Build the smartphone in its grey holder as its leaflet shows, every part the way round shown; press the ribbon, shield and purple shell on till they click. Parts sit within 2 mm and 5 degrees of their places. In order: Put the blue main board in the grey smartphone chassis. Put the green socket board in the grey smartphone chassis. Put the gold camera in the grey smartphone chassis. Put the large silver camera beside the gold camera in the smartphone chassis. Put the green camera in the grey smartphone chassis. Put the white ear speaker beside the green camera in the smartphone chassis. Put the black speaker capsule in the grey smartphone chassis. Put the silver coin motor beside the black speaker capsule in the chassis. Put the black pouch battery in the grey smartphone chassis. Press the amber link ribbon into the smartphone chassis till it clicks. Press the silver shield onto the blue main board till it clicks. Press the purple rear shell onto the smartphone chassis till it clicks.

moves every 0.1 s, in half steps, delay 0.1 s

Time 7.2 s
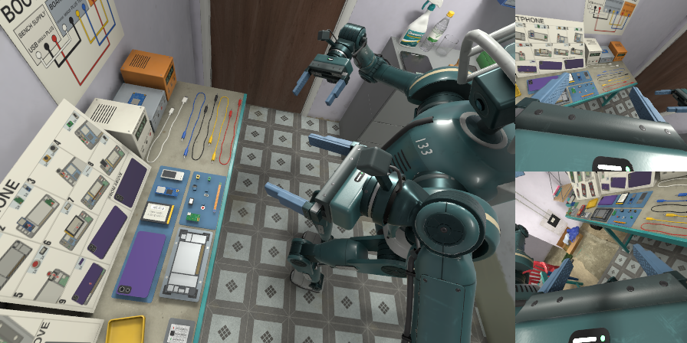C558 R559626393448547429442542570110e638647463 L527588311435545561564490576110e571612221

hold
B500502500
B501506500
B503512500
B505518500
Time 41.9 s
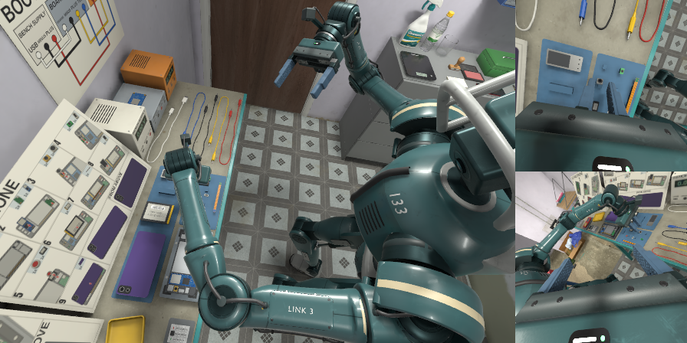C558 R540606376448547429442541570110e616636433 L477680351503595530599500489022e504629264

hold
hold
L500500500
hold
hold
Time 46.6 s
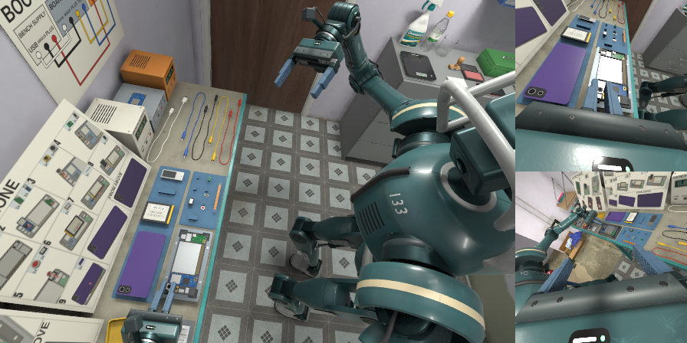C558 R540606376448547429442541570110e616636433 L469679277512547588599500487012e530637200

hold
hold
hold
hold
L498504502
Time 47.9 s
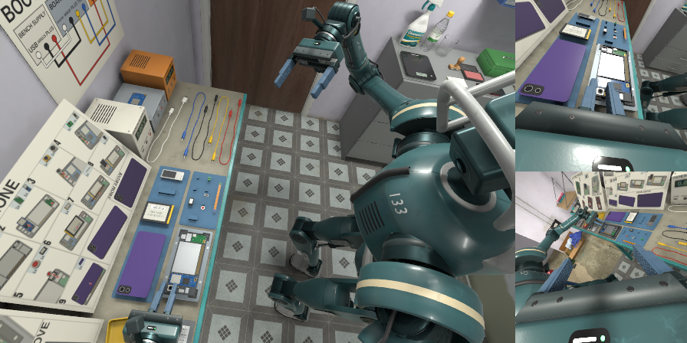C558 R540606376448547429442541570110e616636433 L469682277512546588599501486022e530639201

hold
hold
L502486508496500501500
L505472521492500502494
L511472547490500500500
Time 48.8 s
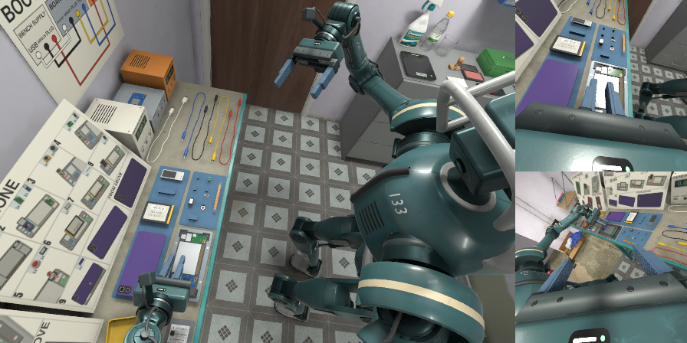C558 R540606376448547429442541570110e616636433 L473676295512555583599500486016e526636203

L524494597488500501500
L522498596488500501500
L522500597488500503500
L522500597488498503500
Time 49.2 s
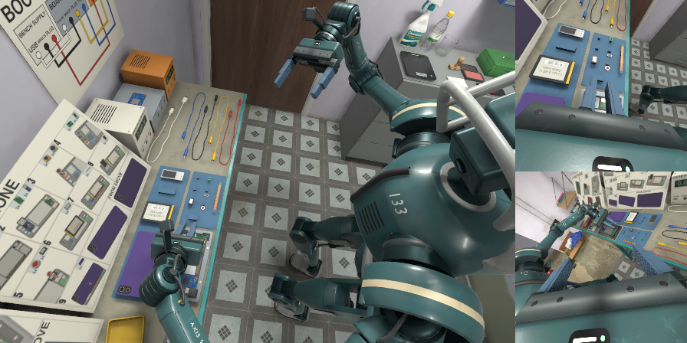C558 R540606376448547429442541570110e615636433 L478676314511562577599500486016e518638213

L524502595488498501500
L524504595488500501500
L522506596488500503500
L520508588488500503500
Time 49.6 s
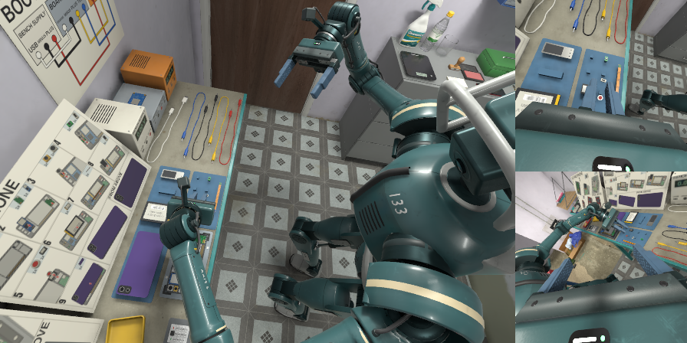C558 R540606376448547429442541570110e615636433 L484676338510570570599500486016e510639229

L517510576488500503500
L514510562490500502500
L514512550492500500500
L510514533492500500500
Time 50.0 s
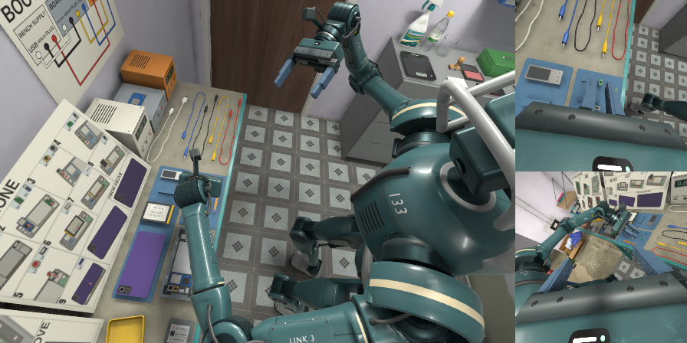C558 R540606376448547429442541570110e615636433 L487678353509576565599500486016e506639247

L504516518494500501500
L501510506
L500504502
hold
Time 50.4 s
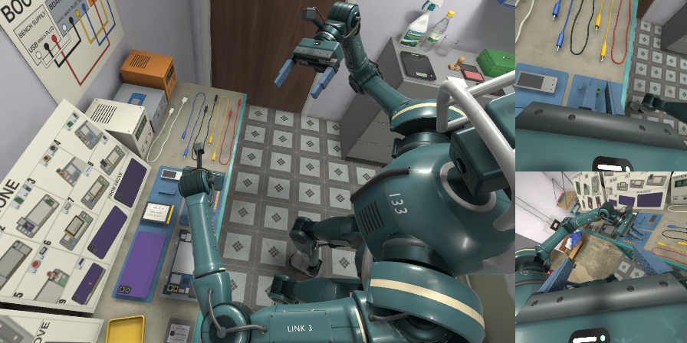C558 R540606376448547429442541570110e615636433 L488681358509578562599500486016e505639253

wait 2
L500510500
L500520500
L500522500
L498516500
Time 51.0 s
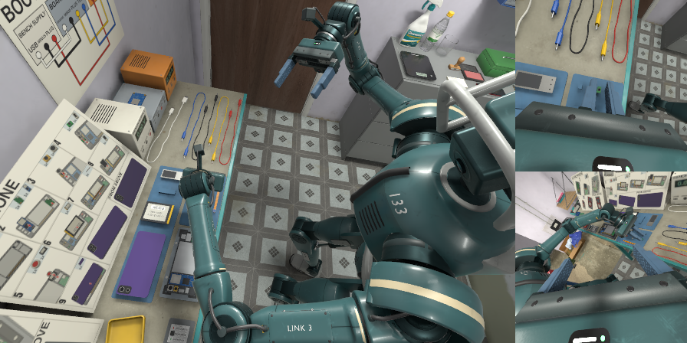C558 R540606376448547429442541570110e616636433 L488683358509578562599500486016e506640253

L498508500
L500502500
hold
L500500500500500500497
L500500500500498500496
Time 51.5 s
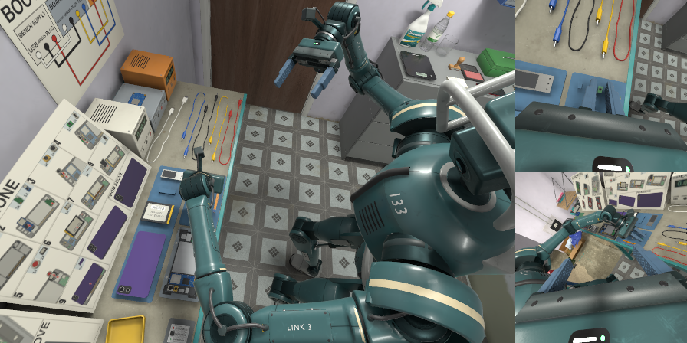C558 R540606376448547429442541570110e616636433 L488686358509578562599500486016e506641253

L500500500500500500508
L500500500500500500497
hold
hold
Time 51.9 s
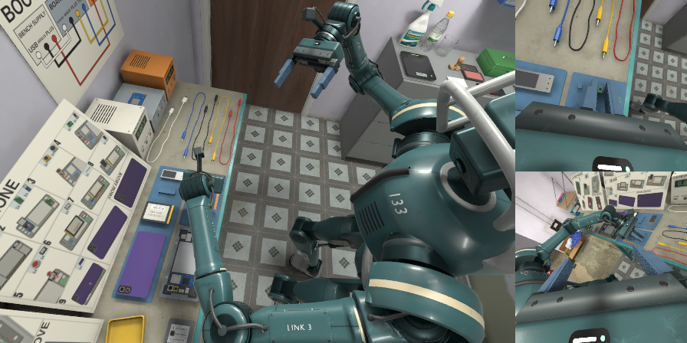C558 R540606376448547429442541570110e616636433 L488686358509578562599500487014e506641253

L500500500500500500497
hold
hold
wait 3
L501492496
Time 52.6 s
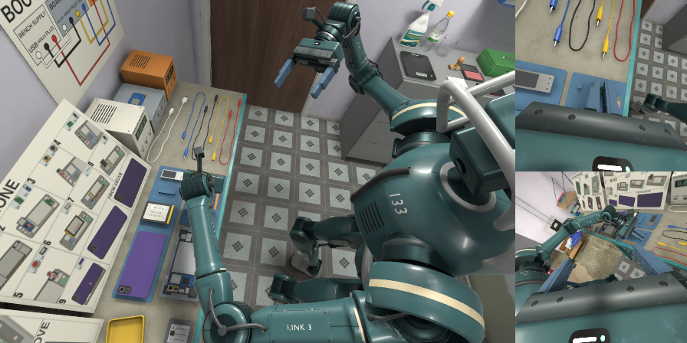C558 R540606376448547429442541570110e616636433 L488686358509578562599500487007e506641253

L499478488
L495470468
L493472442
L491480418e505480423
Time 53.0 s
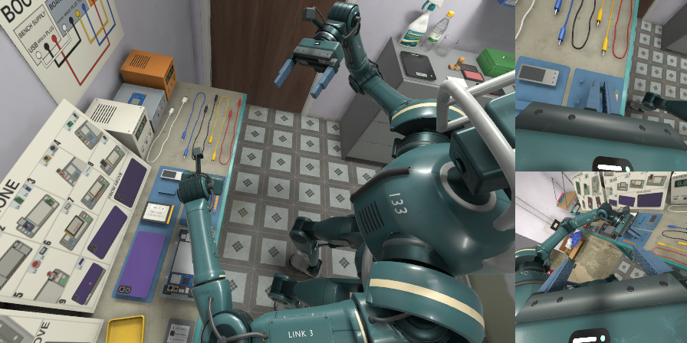C558 R540606376448547429442541570110e616636433 L487681353508578562599500487007e506639250

L493486405
L489488400
L489492400
L489494400
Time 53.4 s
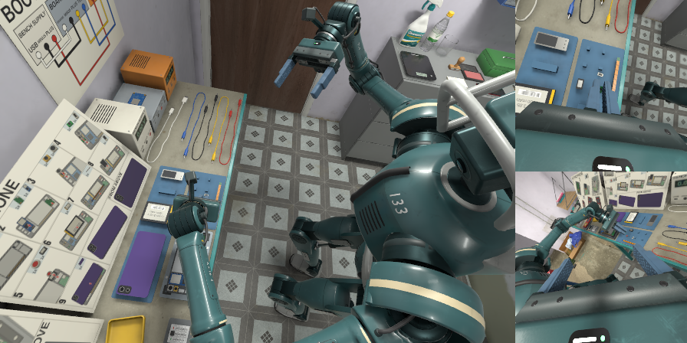C558 R540606376448547429442541570110e616636433 L485677332508578562599500487007e509635231

L491498399
L489498400
L489500400
L489502400
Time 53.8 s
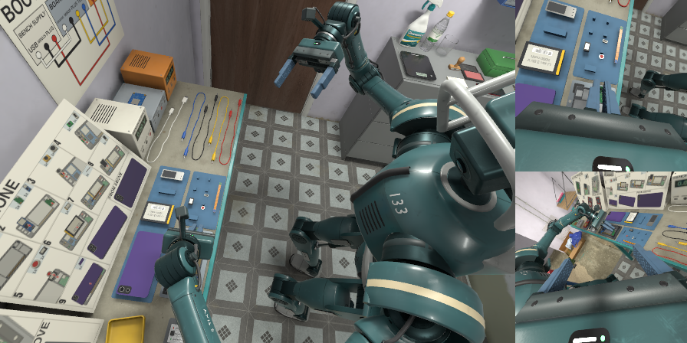C558 R540606376448547429442541570110e616636433 L484677312508578562599500487007e516632213

L489504400
L491506406
L491506416
L492508428
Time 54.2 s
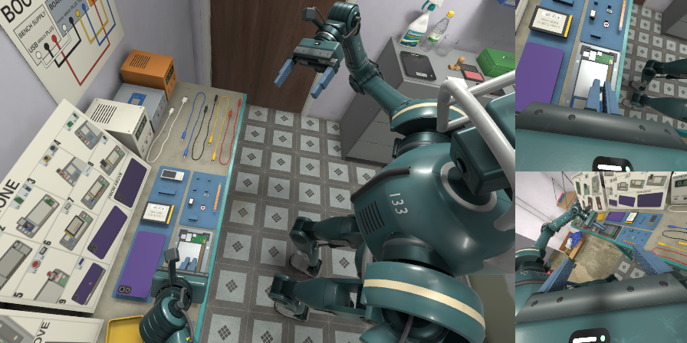C558 R540606376448547429442541570110e616636433 L481678288508578562599500487007e526628200

L494512440
L496516458
L497518478
L498516490
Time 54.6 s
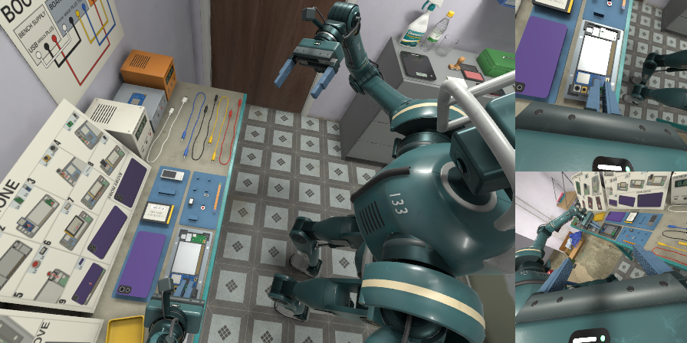C558 R540606376448547429442541570110e616636433 L480680276508578562599500487007e532625195

hold
L500502500498500500500
hold
hold
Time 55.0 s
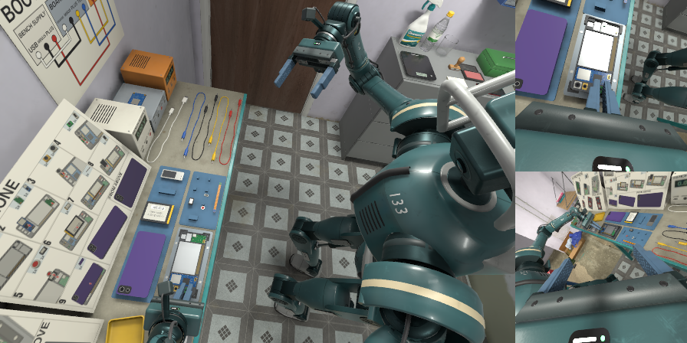C558 R540606376448547429442541570110e616636433 L480682276508579561599500487007e532625195

hold
L500502502
L500506502502500498500
L500508500
L500508500
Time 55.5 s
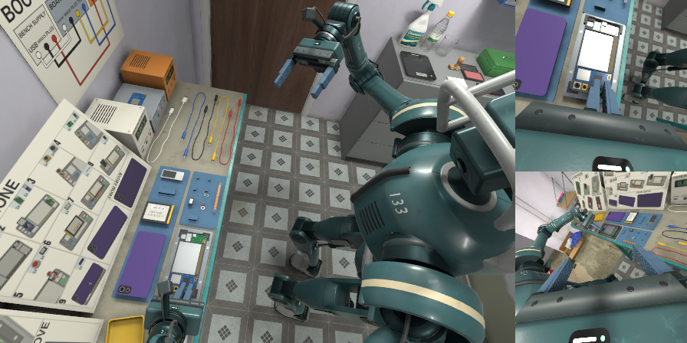C558 R540606376448547429442541570110e616636433 L480683276509578562599499487007e532625195

hold
L500504500
hold
L500502500500500500510
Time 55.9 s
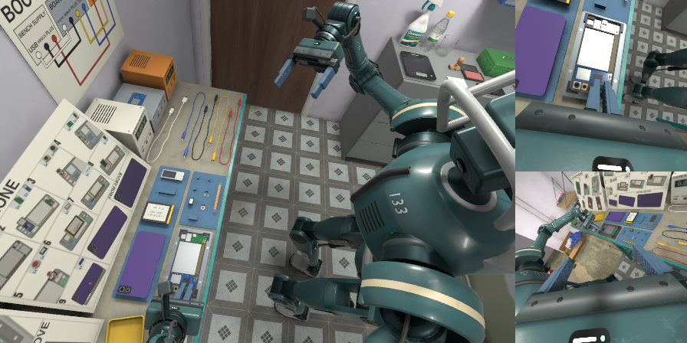C558 R540606376448547429442541570110e616636433 L480684276509578562599499487007e531626195

L500500500
hold
hold
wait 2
L501484506
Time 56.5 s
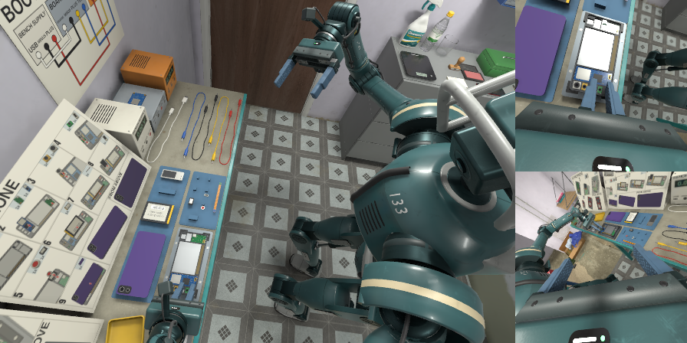C558 R540606376448547429442541570110e616636433 L480684276509578562599499487017e531626195

L502470518500502500505
L504470544500504500500
L508478570500506500500
L510484588e460512540
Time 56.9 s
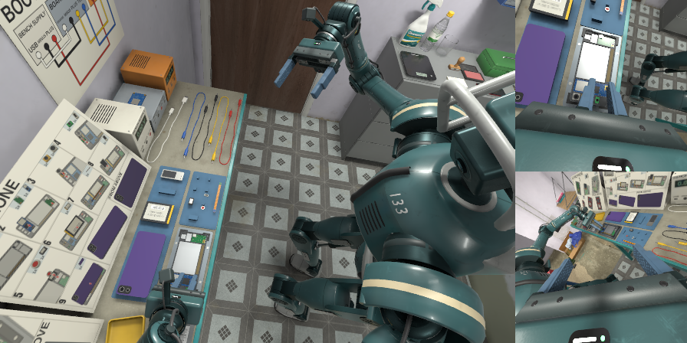C558 R540606376448547429442541570110e616636433 L481679283511578562599499484022e530626197

L509490594500504500500
L510494596498506502500
L510498596
L510500596500504500500
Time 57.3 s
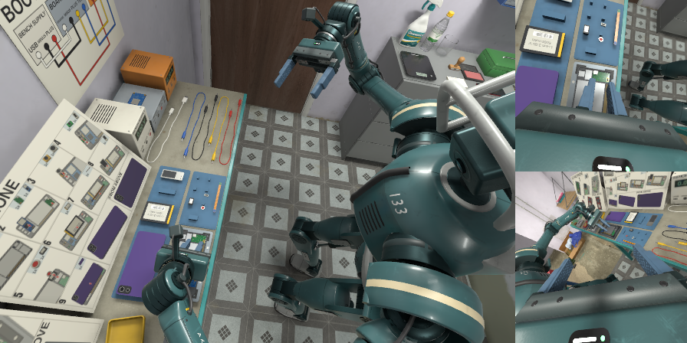C558 R540606376448547429442541570110e616636433 L483677304512579560598499481022e520630208

L512502596500506500500
L511504594
L511506592500504500500
L509508586
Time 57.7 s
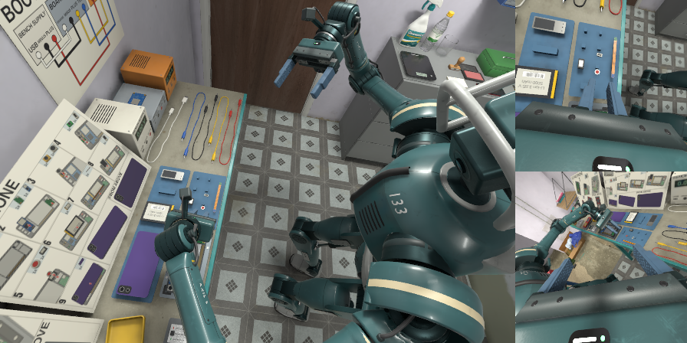C558 R540606376448547429442541570110e616636433 L485677323514579560598499478022e511634223

L507510576500504502500
L506510560500504502500
L505512548502504500500
L503514532
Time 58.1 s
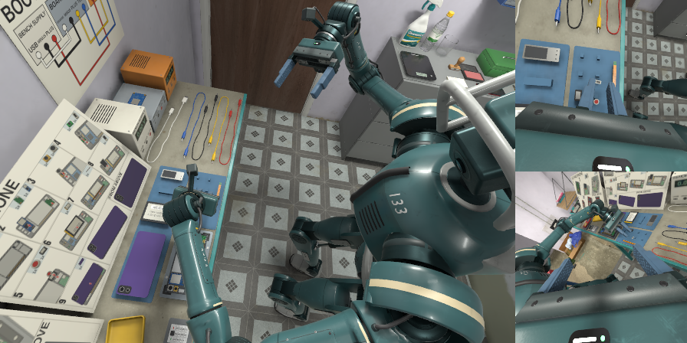C558 R540606376448547429442541570110e616636433 L487680341516579559597499474022e507637238

L502516516500502500500
L501510506
hold
hold
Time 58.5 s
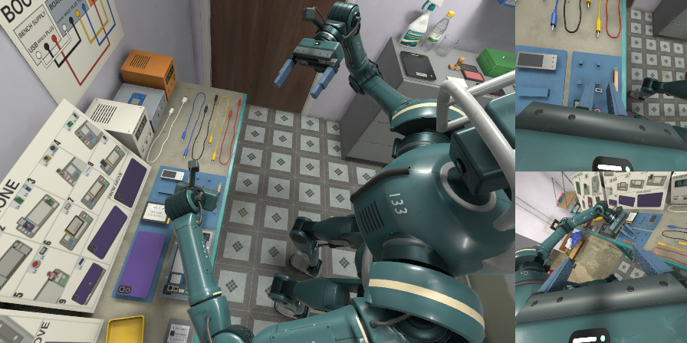C558 R540606376448547429442541570110e616636433 L487682344517579559596499473022e507639243

hold
hold
L500512500
L500524500
L500526500
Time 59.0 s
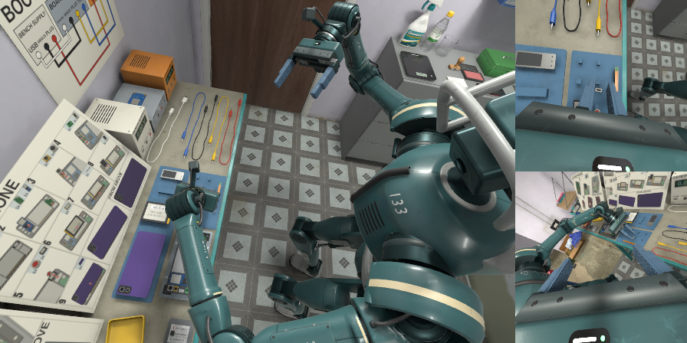C558 R540606376448547429442541570110e616636433 L487684344517579559596499473022e507639243

L500520500
L500512500
hold
hold
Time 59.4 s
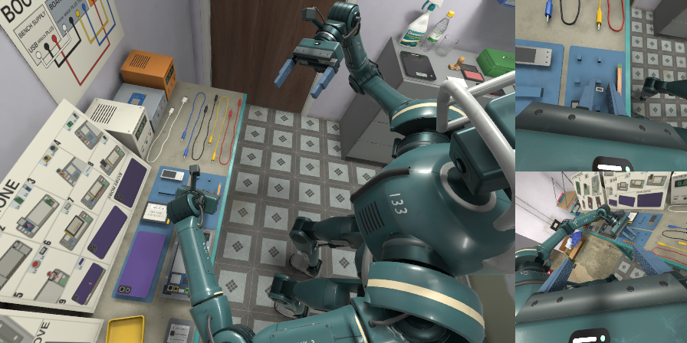C558 R540606376448547429442541570110e616636433 L487688344517579559596499473022e507641243

L500500500500500502497
L500500500500500502508
hold
L498500498500500500497
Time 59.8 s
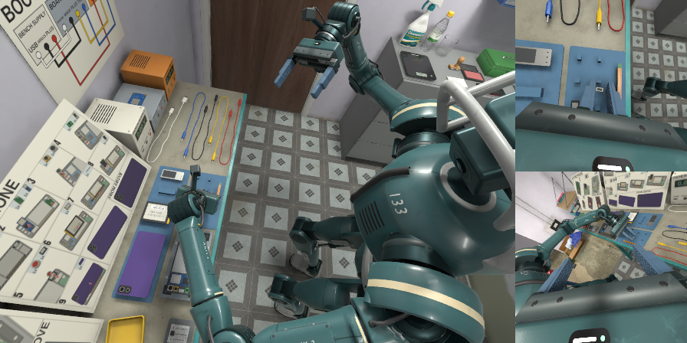C558 R540606376448547429442541570110e616636433 L487688344517579559596500473020e507641243

hold
L500500500500500498497
hold
L500498500500500500497
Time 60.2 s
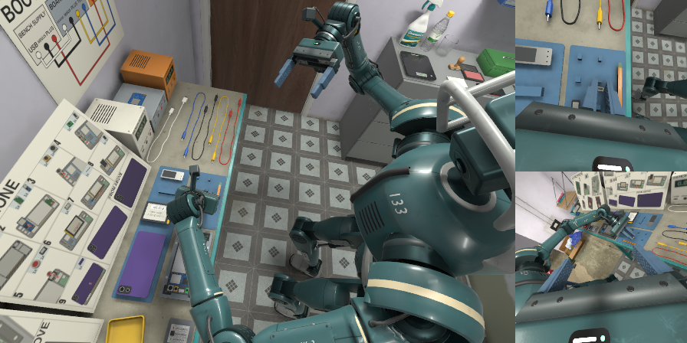C558 R540606376448547429442541570110e616636433 L487688344517579559596499473014e507641243

L500498500
L500500500
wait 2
L500498500
L500482500
L498466492500498500500
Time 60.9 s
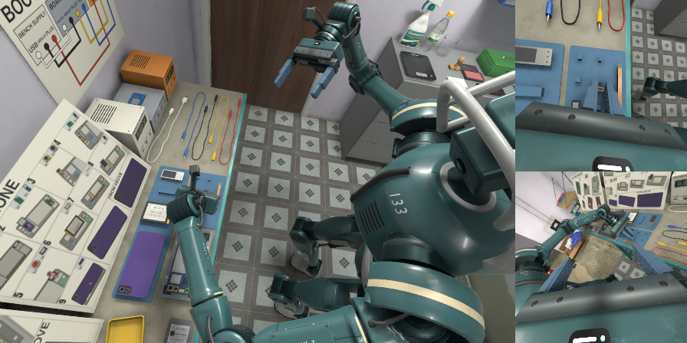C558 R540606376448547429442541570110e616636433 L487688344517579559596499473013e507641243

L494464464500496500500
L491466434500496500500
L486474413500496500500e515476423
L484482405500494500500
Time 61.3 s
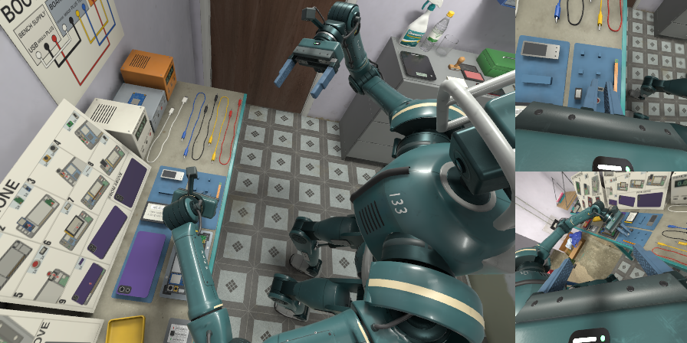C558 R540606376448547429442541570110e616636433 L486681339516579560597500475013e508637235

L484490401
L485494399500496498500
L483496399500496500500
L486498401500496500500
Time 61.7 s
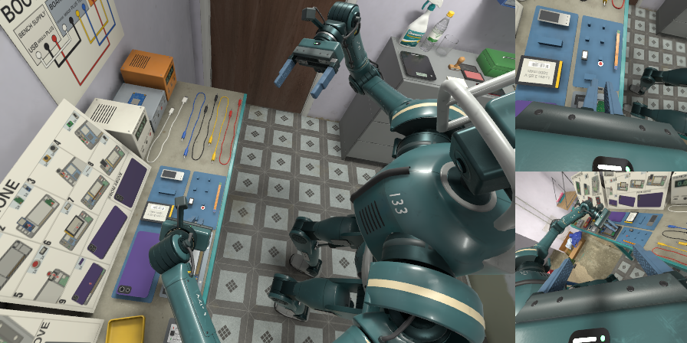C558 R540606376448547429442541570110e616636433 L482677315513579560598500479013e514633217

L484500401500494498500
L484504403
L486506411500496500500
L488508421498496500500
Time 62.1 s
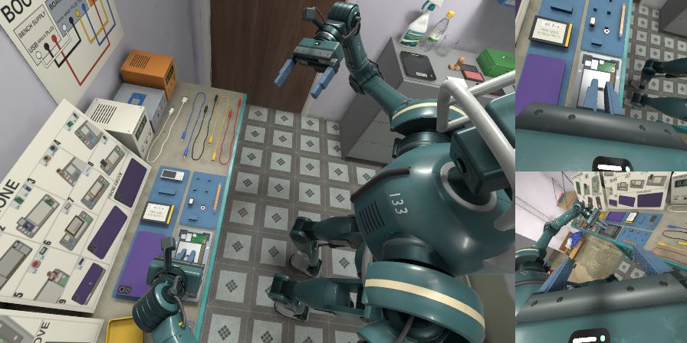C558 R540606376448547429442541570110e616636433 L479677292511579561598499483013e523629204

L489510435498496500500
L491514451500496500500
L495518468
L498518484
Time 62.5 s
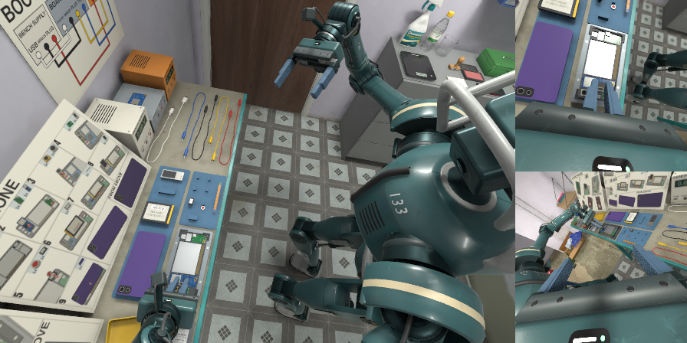C558 R540606376448547429442541570110e616636433 L477679278509579561599500486013e529626197

L499512494
hold
hold
L500500502500498500500
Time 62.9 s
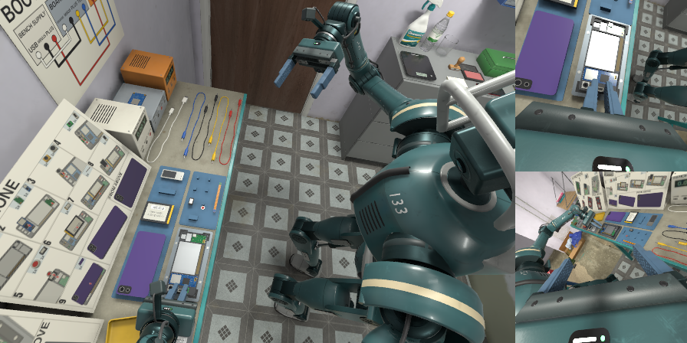C558 R540606376448547429442541570110e616636433 L476682275509579561599500486013e530626197

hold
hold
L500506500
L500510500
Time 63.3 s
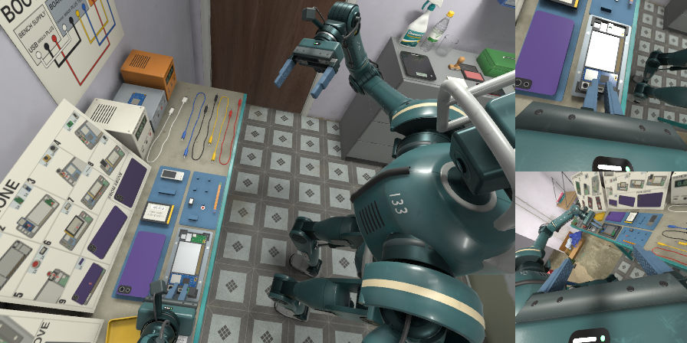C558 R540606376448547429442541570110e616636433 L476682276508579561599500487013e530626196

L500508502
L500504502
L500502500
L500502498500500500509
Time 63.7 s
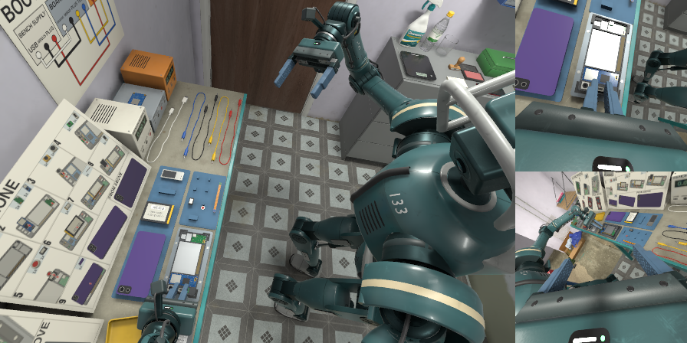C558 R540606376448547429442541570110e616636433 L476683276508579561599500487013e530627197

hold
L500500500
hold
hold
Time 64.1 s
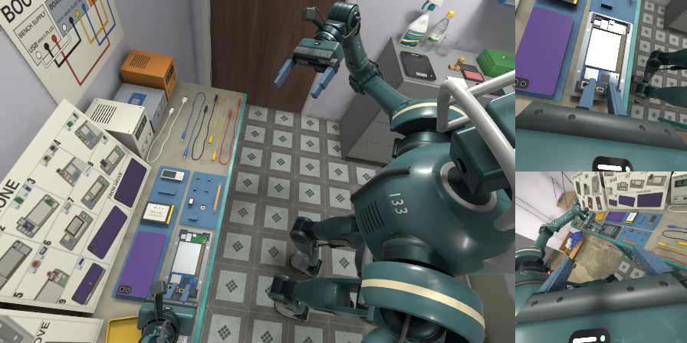C558 R540606376448547429442541570110e616636433 L476684276508579561599500487022e530627197

hold
L500484508
L501468520
L501468549
L499476576e465508535
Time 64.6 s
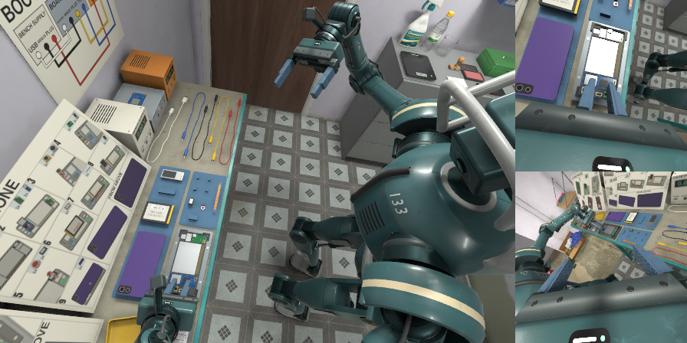C558 R540606376448547429442541570110e616636433 L476679279508579561599500487022e529626197

L499484593502500498500
L500488598
L500494600
L499498603
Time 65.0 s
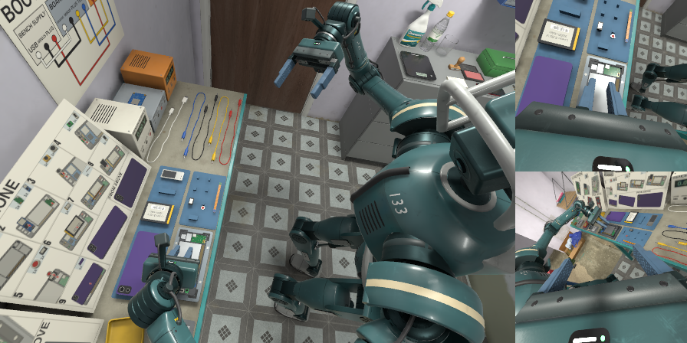C558 R540606376448547429442541570110e616636433 L476676297509578561599499487022e520630207

L499500603
L500502598
L500506590502498502500
L500508582
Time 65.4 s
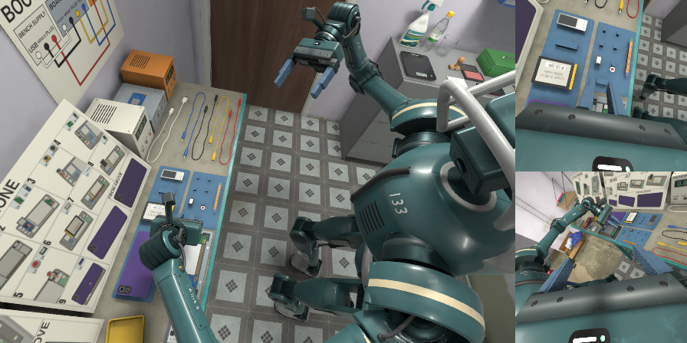C558 R540606376448547429442541570110e616636433 L476676322509578562599499487022e511634223

L499510568
L498512554
L500516535
L500518518
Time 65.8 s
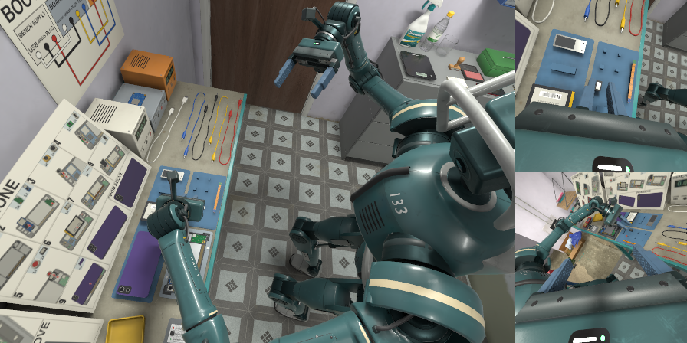C558 R540606376448547429442541570110e616636433 L476679336509578562599499487022e507636236

L499512506
hold
hold
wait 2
L500510502
